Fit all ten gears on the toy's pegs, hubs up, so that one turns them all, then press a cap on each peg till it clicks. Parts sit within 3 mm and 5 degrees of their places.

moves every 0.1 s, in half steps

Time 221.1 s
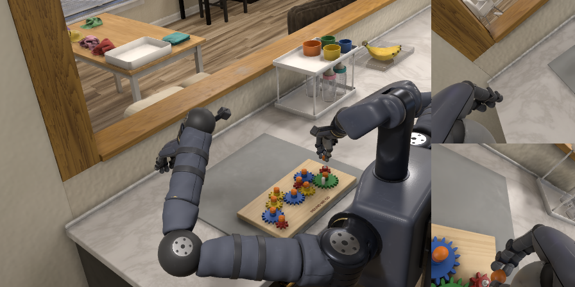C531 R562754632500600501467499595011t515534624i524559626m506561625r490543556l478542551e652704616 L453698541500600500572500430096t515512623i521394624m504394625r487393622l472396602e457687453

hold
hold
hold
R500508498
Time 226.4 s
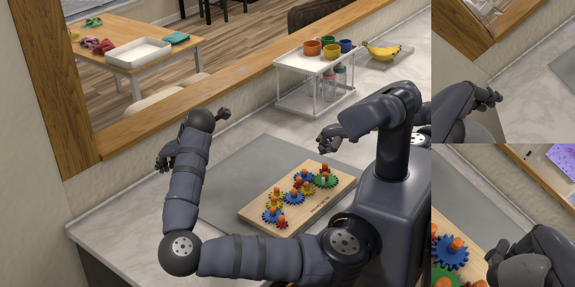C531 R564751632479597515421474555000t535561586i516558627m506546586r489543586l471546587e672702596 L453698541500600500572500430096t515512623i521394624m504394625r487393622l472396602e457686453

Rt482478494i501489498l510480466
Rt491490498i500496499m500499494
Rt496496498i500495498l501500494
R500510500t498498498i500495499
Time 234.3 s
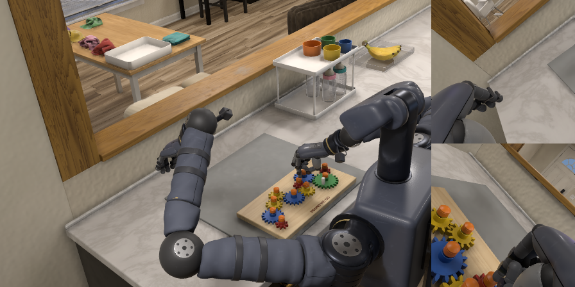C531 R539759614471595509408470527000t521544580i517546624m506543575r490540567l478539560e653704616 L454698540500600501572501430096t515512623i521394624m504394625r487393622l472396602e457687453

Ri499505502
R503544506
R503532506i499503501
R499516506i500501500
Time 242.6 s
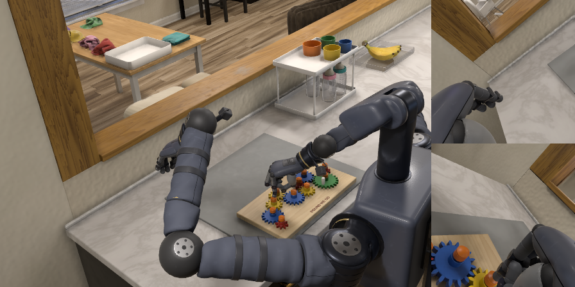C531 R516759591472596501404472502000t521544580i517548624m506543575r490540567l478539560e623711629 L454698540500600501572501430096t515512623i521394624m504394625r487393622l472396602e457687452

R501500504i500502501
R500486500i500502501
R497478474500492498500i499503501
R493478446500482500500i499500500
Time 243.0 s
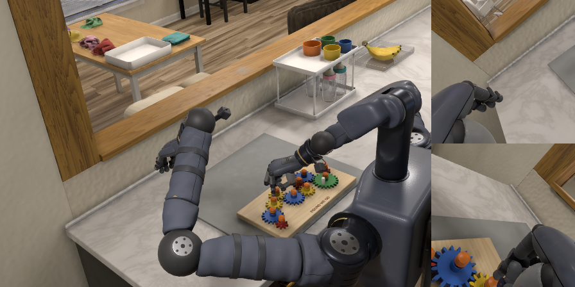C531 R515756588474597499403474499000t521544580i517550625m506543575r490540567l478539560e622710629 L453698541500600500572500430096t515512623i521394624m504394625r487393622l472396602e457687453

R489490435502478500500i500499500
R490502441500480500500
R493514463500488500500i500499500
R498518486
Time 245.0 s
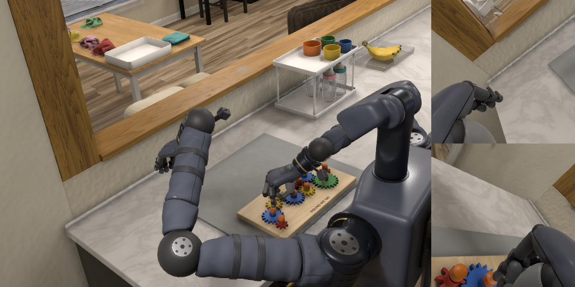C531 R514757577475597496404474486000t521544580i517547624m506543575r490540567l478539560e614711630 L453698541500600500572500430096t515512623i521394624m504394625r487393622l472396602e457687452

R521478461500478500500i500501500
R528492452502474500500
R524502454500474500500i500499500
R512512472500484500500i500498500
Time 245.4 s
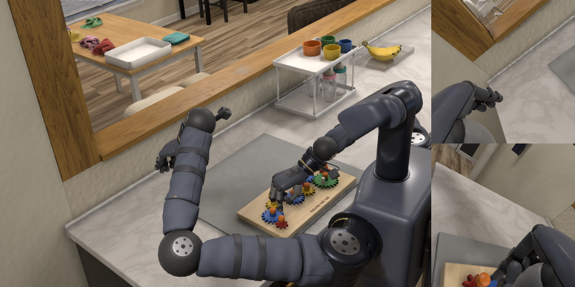C531 R519756568475597492408474469000t521544580i517548625m506543575r490540567l478539560e615709630 L453698541500600500572500430096t515512623i521394624m504394625r487393622l472396602e457686453

R505518489500494500500i500499500
R502524498
R502526500i500501500
R502528502
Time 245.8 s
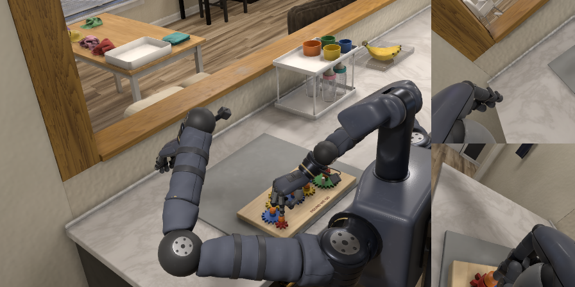C531 R519759567474596492409473468000t521544580i517549625m506543575r490540567l478539560e615711630 L453698541500600500572500430096t515512623i521394624m504394625r487393622l472396602e457686453

R501536504500500498500
R501538506
R503542506
hold
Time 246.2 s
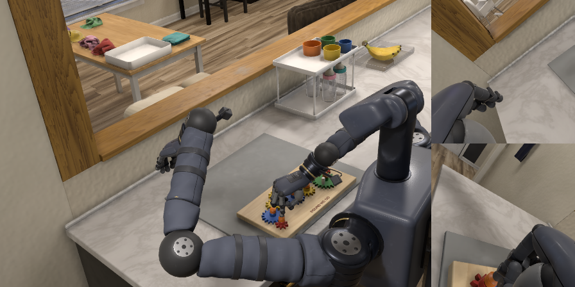C531 R519759567472596491410471467000t521544580i517548624m506543575r490540567l478539560e615712630 L454698540500600501572501430096t515512623i521394624m504394625r487393622l472396602e457686452

hold
R501528506
R501512506
R501498506
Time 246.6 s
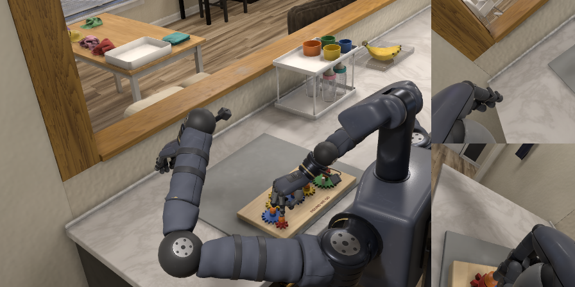C531 R519759567474596491409473468000t521544580i517548624m506543575r490540567l478539560e615711630 L453698540500600500572500430096t515512623i521394624m504394625r487393622l472396602e457687452

R501484506
R502474502
R501468496501500496500i500501500e493474505
R500458486504500487500e468462504 Le500500502
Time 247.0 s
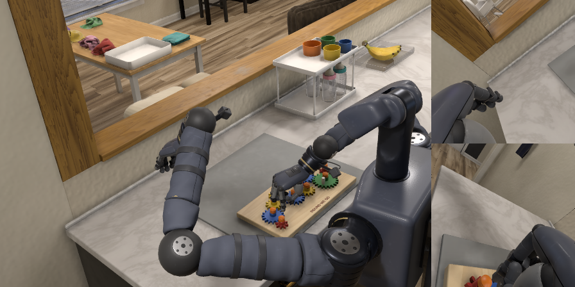C531 R519754567477597492408476468000t521544580i518546624m506543575r490540567l478539560e615708630 L454698541500600500572500430096t515512623i521394624m504394625r487393622l472396602e457686453

R501444476508500481500i500501500e446450505 Le500502498
R503436463509500475500i500501500
R504436457509500475500
R507446459507500479500i500501500
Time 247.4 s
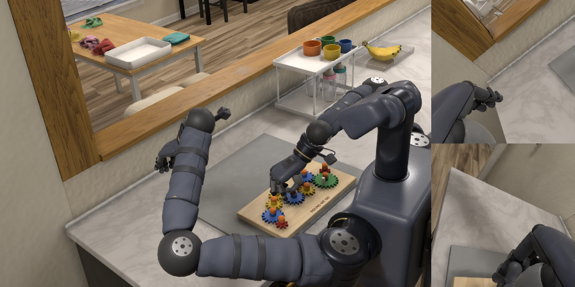C531 R521740559494600498406494467000t521544580i518545624m506543575r490540567l478539560e601696631 L453698541500600500572500430096t515512623i521394624m504394625r487393622l472396602e457686453

R508458467506500483500
R505472477
R502484488i500501500
R501492496
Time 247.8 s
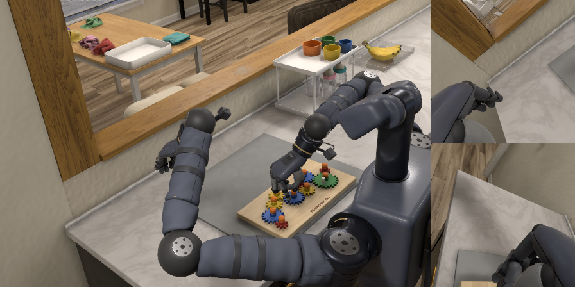C531 R522735555500600500406500467000t521544580i518545623m506543575r490540567l478539560e593690629 L453698541500600500572500430096t515512623i521394624m504394625r487393622l472396602e457686453

R502498500500500500500
hold
hold
Ri499505502
Rt500501508i498513504m500500504
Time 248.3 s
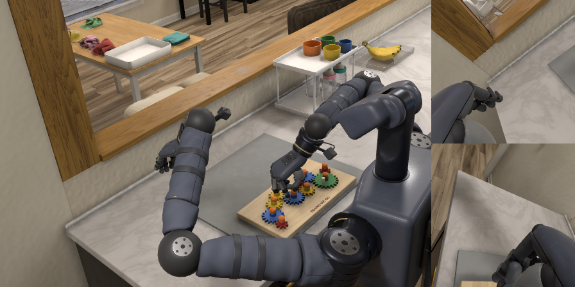C531 R522735555500600500406500467000t521544581i518547624m506543575r490540567l478539560e593690629 L453698541500600500572500430096t515512623i521394624m504394625r487393622l472396602e457686453

Rt498493528i498525505m499503520r500499513l501498505
R500500500t496468542i501540503m498525542r499508537l500501526
Rt495450533i502544499m499548543r498544552l497525546
Rt496453513i504534496m499556526r498561539l493559537
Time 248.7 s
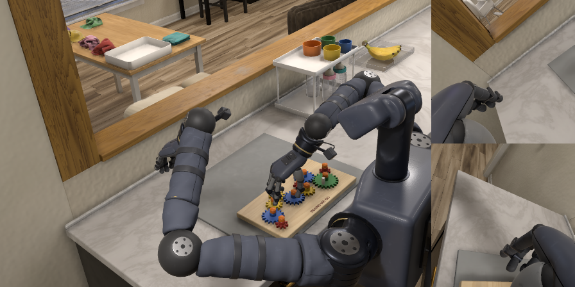C531 R522735555500600500406500467065t516505626i518593628m504578623r488565617l475551601e593690629 L453698541500600500572500430096t515512623i521394624m504394625r487393622l472396602e457686453

Rt498474500i502519496m500538508r499550515l494561513
Rt499489497i502509497m500518500r500525500l499535497
Rt500496499r500512498l501513495
Ri501503499l501504498
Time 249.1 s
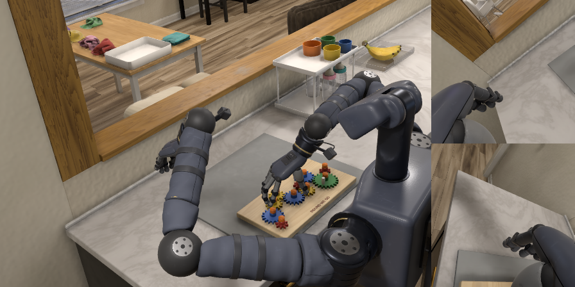C531 R522735555500600500406500467096t515488623i520602625m504605625r488605622l473601604e593690629 L453698541500600500572500430096t515512623i521394624m504394625r487393622l472396602e457686453

Rm500501500l500504498
Rl499504498
hold
hold
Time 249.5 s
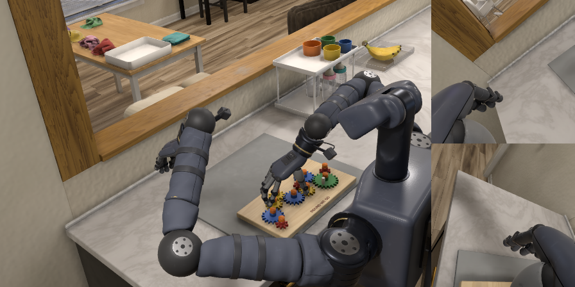C531 R522735555500600500406500467096t515488623i521604625m504606625r487607622l472604602e593690629 L453698541500600500572500430096t515512623i521394624m504394625r487393622l472396602e457686453

hold
hold
hold
hold
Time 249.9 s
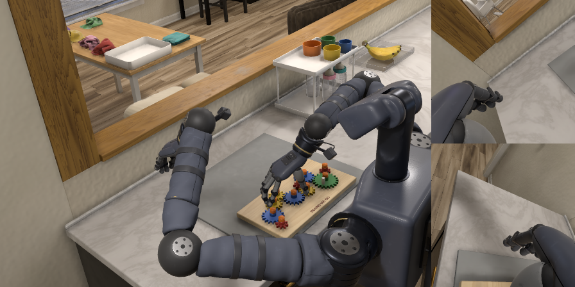C531 R522735555500600500406500467096t515488623i521604625m504606625r487607622l472604602e593690629 L453698541500600500572500430096t515512623i521394624m504394625r487393622l472396602e457686453

hold
hold
hold
hold
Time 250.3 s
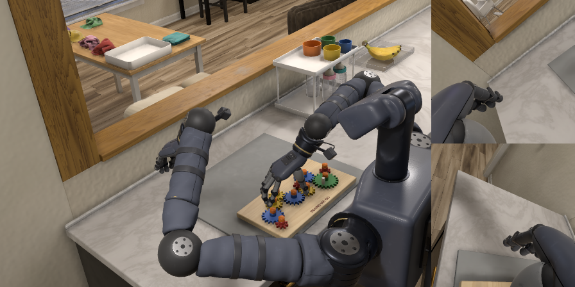C531 R522735555500600500406500467096t515488623i521604625m504606625r487607622l472604602e593690629 L453698541500600500572500430096t515512623i521394624m504394625r487393622l472396602e457686453

done
